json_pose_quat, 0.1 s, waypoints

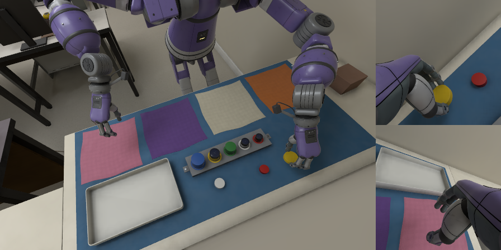R 328 -485 138, 0 1 -100, 84 -54 0, 50, tips 15 14 125, 24 79 126, 6 79 126, -10 40 66. L 669 58 67, 0 0 -100, -97 24 0, 37, tips 15 -20 124, 24 -71 126, 5 -72 125, -10 -43 56. Base. Camera 773 -317 674, -52 13 -84, 37 93 -9
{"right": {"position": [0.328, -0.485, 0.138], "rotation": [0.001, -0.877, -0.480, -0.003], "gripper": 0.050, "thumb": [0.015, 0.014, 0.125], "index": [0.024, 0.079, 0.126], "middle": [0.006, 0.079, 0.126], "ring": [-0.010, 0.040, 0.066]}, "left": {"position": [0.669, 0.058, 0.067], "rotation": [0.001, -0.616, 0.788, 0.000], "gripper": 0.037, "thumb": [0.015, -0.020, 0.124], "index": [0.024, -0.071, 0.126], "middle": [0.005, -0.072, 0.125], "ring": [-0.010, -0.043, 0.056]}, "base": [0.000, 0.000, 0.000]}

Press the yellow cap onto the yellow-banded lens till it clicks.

{"right": {"position": [0.329, -0.485, 0.138], "rotation": [0.002, -0.876, -0.482, -0.002], "ring": [-0.010, 0.041, 0.066]}, "left": {"position": [0.660, 0.040, 0.093], "rotation": [0.000, -0.624, 0.781, 0.000], "gripper": 0.022, "thumb": [0.019, -0.056, 0.112], "index": [0.022, -0.052, 0.120], "middle": [0.005, -0.054, 0.119]}}
